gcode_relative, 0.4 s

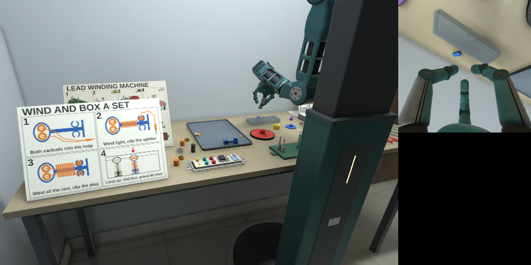R 451 -32 114, 46 -6 -89, 0 100 -6, 30, tips 0 -23 152, 20 12 152, -20 12 153. Base. Camera -637 615 468, 88 -24 -40, -26 -97 1

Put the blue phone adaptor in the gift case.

G91 G1 X16.3 Y-19.0 Z-24.9 A2.2 B-1.6 C-4.4 S29.7
